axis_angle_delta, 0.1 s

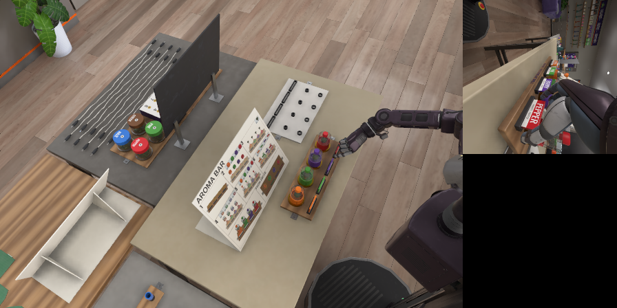R 493 -190 42, 62 32 -72, -43 90 4, 48, tips 13 -2 104, 12 80 105, 5 37 59, -9 34 51, -18 33 47. Base. Camera 82 537 1201, 48 -27 -83, -59 -80 -8

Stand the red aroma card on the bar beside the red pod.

position: -0.8 -0.4 1.6; gripper: 4.7; thumb: 0.0 0.0 0.0; index: 0.0 -0.1 0.0; middle: 0.0 0.0 0.3; ring: 0.0 0.0 0.1; little: 0.0 0.0 0.1
base: 0.0 0.0 0.0
